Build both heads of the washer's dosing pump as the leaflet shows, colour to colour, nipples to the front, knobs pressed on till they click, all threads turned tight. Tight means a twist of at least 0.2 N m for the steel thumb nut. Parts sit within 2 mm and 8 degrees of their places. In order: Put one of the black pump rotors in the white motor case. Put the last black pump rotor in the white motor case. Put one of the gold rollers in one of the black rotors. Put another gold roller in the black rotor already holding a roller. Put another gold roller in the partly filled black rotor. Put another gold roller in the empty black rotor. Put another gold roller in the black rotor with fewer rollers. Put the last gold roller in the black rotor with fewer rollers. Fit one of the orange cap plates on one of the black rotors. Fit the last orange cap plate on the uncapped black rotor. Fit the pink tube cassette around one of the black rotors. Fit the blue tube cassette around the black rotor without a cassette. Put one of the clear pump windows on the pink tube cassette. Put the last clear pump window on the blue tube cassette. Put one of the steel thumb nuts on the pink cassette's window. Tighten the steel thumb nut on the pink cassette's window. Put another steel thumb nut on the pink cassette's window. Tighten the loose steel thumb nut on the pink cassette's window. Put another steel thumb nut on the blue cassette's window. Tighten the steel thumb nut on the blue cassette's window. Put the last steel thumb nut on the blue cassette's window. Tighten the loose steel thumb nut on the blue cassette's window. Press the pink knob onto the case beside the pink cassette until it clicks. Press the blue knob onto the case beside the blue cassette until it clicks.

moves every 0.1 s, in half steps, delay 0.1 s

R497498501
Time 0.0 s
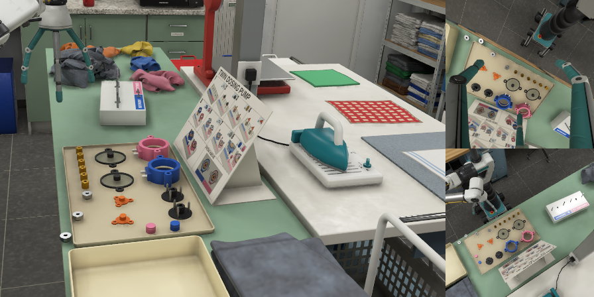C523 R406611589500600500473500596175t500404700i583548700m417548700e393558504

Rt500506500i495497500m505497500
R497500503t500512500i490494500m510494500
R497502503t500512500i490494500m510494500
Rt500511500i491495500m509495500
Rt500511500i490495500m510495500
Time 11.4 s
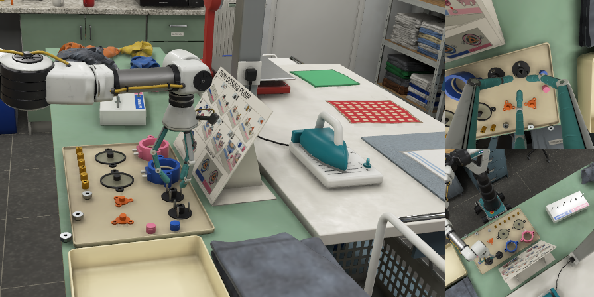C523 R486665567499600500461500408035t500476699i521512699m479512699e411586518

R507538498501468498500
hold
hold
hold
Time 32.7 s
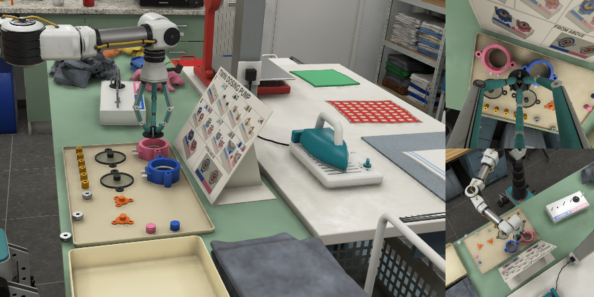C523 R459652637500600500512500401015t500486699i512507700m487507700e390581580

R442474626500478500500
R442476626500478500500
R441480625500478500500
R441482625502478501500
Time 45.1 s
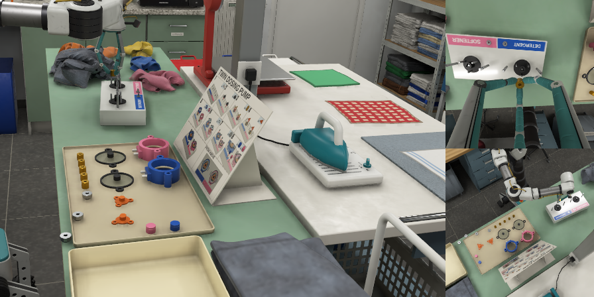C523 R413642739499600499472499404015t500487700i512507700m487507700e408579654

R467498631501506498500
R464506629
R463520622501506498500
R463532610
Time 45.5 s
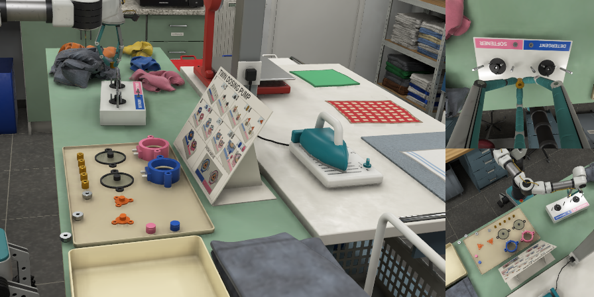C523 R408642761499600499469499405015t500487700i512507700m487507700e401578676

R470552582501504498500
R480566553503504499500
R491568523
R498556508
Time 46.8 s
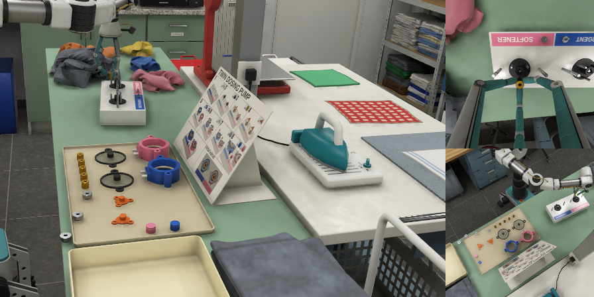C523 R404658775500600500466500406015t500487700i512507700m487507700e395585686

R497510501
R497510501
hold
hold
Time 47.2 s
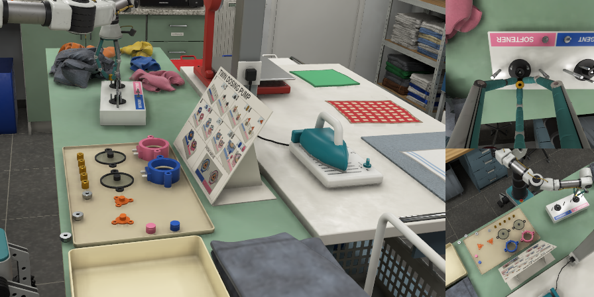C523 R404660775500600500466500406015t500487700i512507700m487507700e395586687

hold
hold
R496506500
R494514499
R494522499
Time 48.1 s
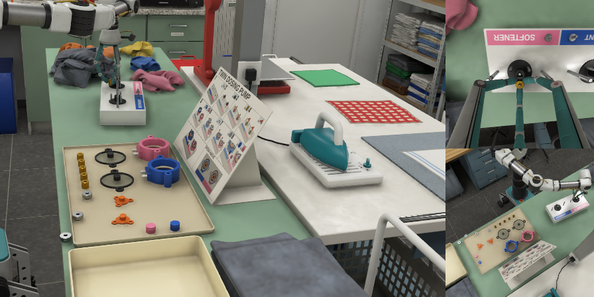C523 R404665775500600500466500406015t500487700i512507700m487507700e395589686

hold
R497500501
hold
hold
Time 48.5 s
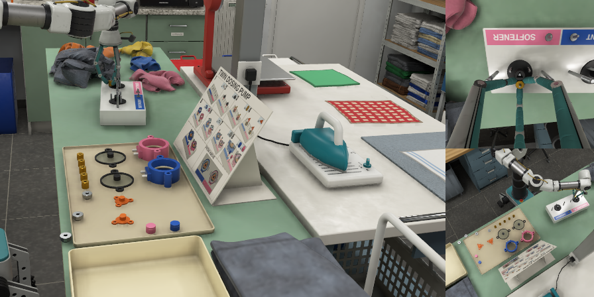C523 R404666775500600500466500406016t500487699i512507700m487508700e395589686

Rt500502499i496498498m503499499
Rt500499500i500500501m501500500
Ri501500500m499500500
Rt500498500i501501500m499501500
R497498501t500498500i502501500m498501500
Rt500497500i503501500m497501500
Rt500493500i506503500m495503500
hold
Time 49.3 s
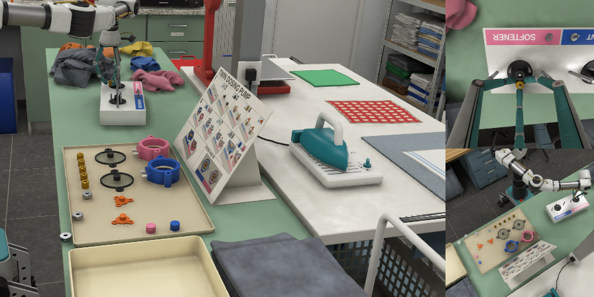C523 R404666775500600500466500406026t500481700i517509700m482510700e395589686

hold
hold
R497488501
R497472501
R497446501m501500500
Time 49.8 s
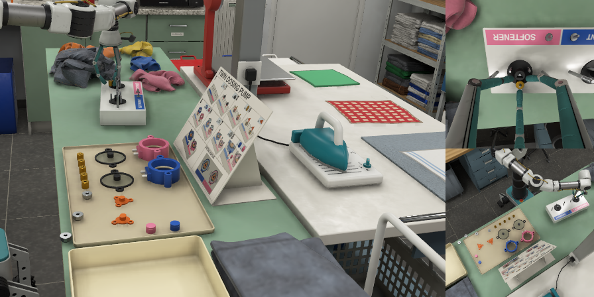C523 R404665775500600500466500406033t500477700i520511700m480511700e395588686

R496422500
R500410488
R505418468500498500500
R511436437500496500500i500500499
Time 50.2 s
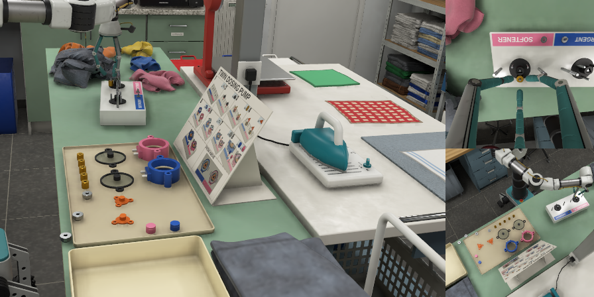C523 R404653774500600500466500406032t500477700i520511700m481511700e397582684

R516456405
R521472380500496500500
R523482370499496502500
R521492366497496501500
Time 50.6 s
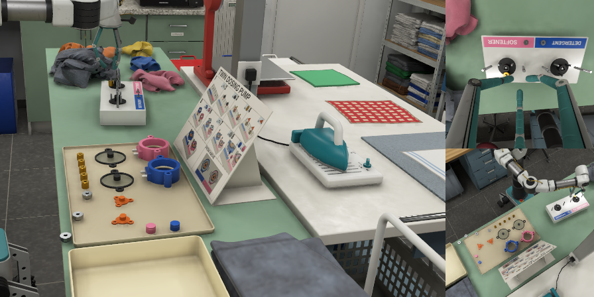C523 R408645759501600501468501405032t500477700i520511699m481511700e405580666

R518498367497496501500
R516502366497496501500
R515504367499496502500
R513508366499494502500
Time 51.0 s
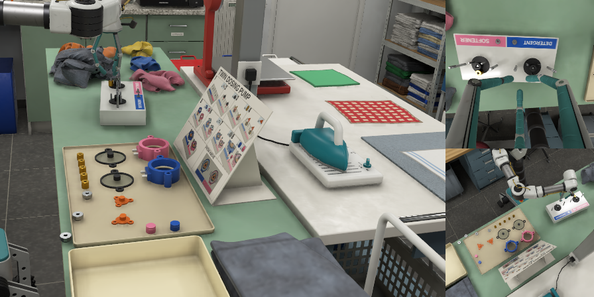C523 R411645736501600501471501404032t500477700i520511699m481511700e409581644

R509512366
R504514366497496501500
R502516367497496501500
R499516367497496501500
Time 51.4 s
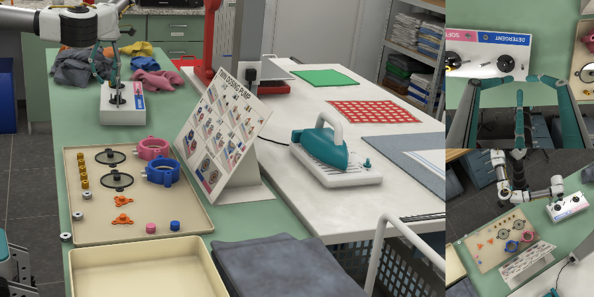C523 R413648713500600501473501404032t500477700i520511699m481511700e408583621

R495520367497496501500
R492522368499496502500
R489526368499496502500
R486528369500496500500
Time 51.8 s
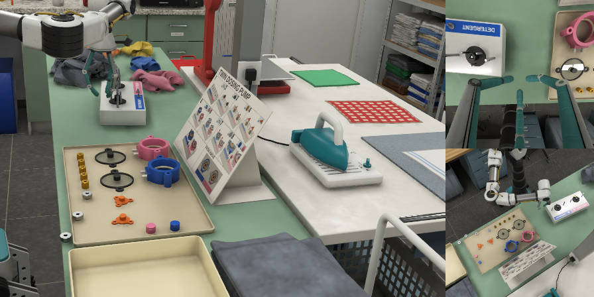C523 R413651690500600500476500403032t500477700i520511699m481511700e401584599

R484530370498496499500
R481532371498496499500
R478538371499496502500
R477544373499496502500
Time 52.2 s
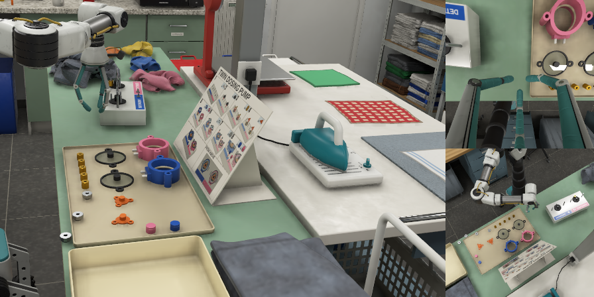C523 R411657667501600500478500402032t500477700i520511699m481511700e389584578

R477550377499494502500
R478556387
R480564400498496499500
R483564423498496499500
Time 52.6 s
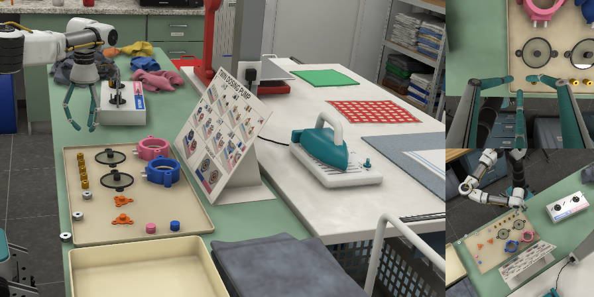C523 R407666646500600500481500402032t500477700i520511699m481511700e375583563

R489558452500496500500
R493542477500496500500
hold
hold
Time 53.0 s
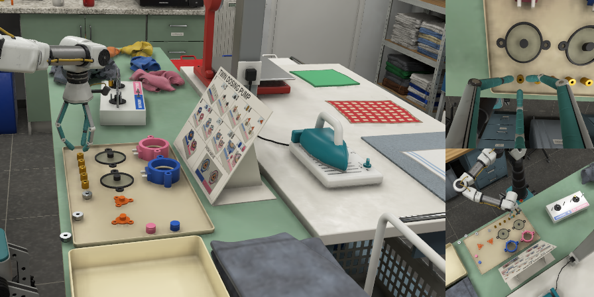C523 R406676638500600500483500401032t500477700i520511699m481511700e370583559

hold
R497498501
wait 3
R500510504
R501524505
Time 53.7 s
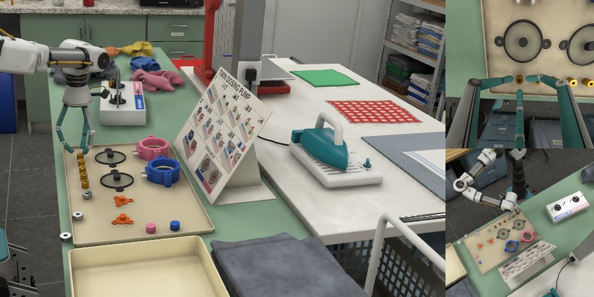C523 R406676638500600500483500401032t500477700i520511699m481511700e370583559

R501528505
R498524503
hold
hold
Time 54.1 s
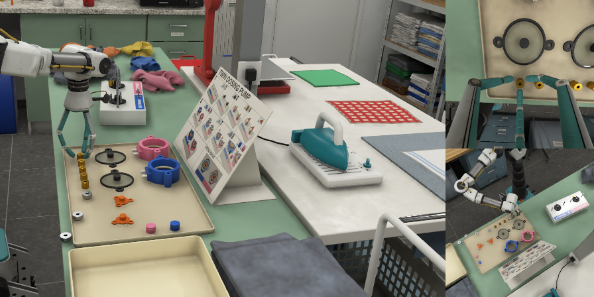C523 R406681638500600500483500401032t500477700i520511699m481511700e371584560

hold
hold
R497498501t500505500i496498500m505497500
hold
Rt500505500i496498500m505497500
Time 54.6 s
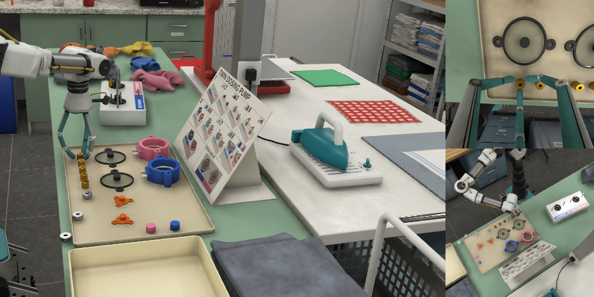C523 R406681638500600500483500401024t500482700i517510699m485509700e371584560

Rt500505500i496498500m505497500
Rt500505500m505497499
Rt500505500i496498500m505497499
Rt500502500i498499500m503498499
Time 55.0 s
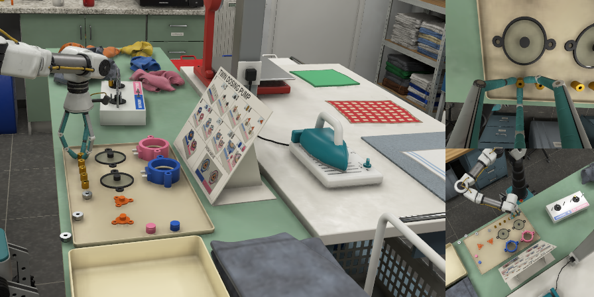C523 R406681638500600500483500401016t500486700i514508700m488507700e371584560

Rt500504498i495497498m506496497
R499486502
R498462503
R502436520500502500500m505497499e505484503
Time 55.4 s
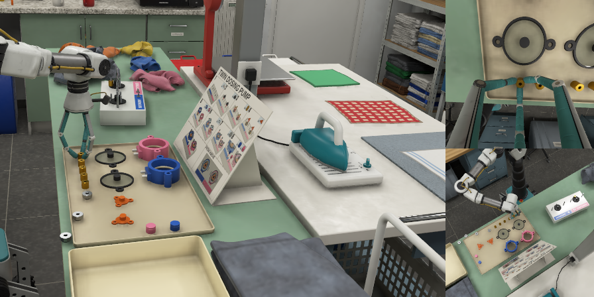C523 R406680638500600500483500401015t500487699i514508699m489507699e371584560

R506416545
R511412576500504500500
R515418601500504500500
R518428615500506500500
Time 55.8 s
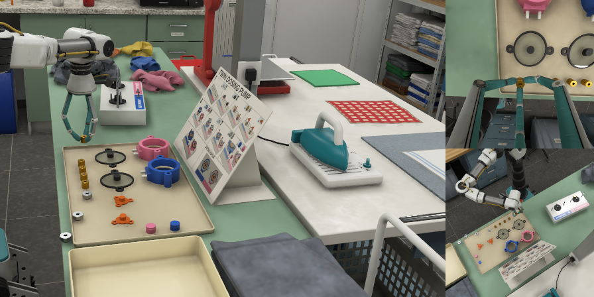C523 R408666648500600500481500402015t500487699i514508699m488507700e378583566

R518436624
R518444627500504500500
R516450630500504500500
R515456632500504500500e572496614
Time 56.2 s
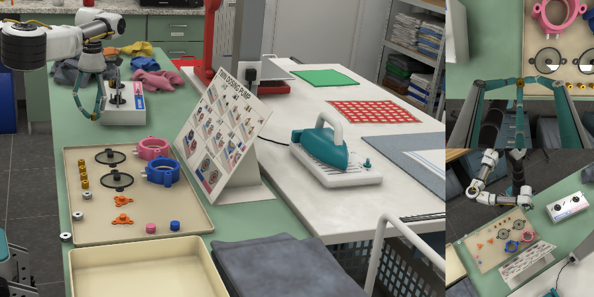C523 R412656670500600500479500402015t500487699i514508699m489507700e393584583

R514458634498504499500
R513462633499504497500
R510464633501506498500
R507468634
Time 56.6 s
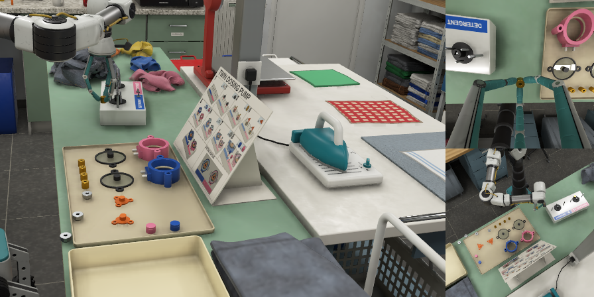C523 R415650692500600500476500403015t500487699i514508699m489507700e404583605

R506470636501504498500
R503472636501504498500
R500474639501504498500
R498478638501506498500
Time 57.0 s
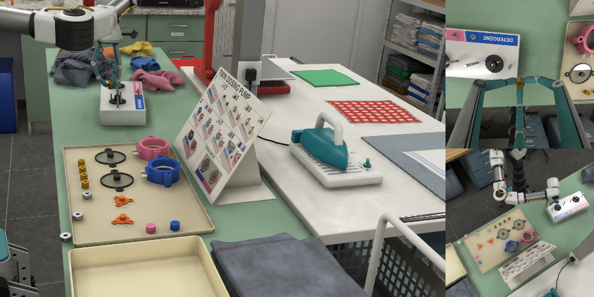C523 R416646715500600500473500404015t500487699i514508699m489507700e409582628

R495480639
R493484638501506498500
R491488638
R491492638501504498500
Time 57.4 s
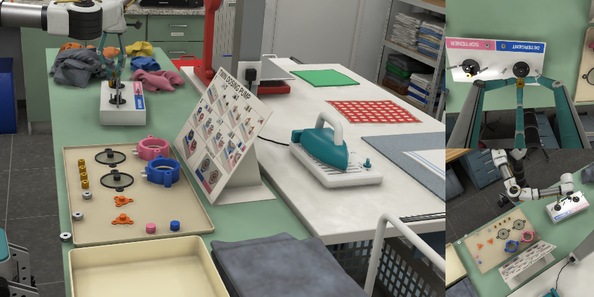C523 R416643739500600500470499404015t500487699i514508699m489507700e408580651

R489498637501504498500
R488506635501504498500
R487518629501506498500t500503499i494498498m506497498
R487534609
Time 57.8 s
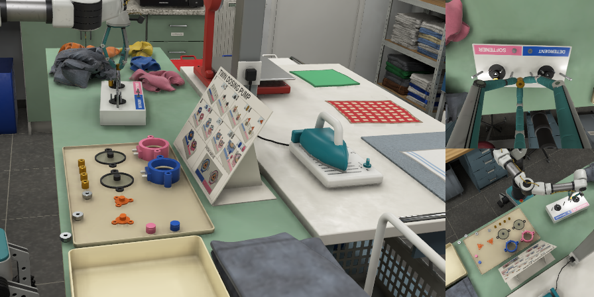C523 R414644762499600499468499405015t500487699i514508699m489507700e402579674

R489556577
R494566543503502499500
R497564517503502499500
R498546503
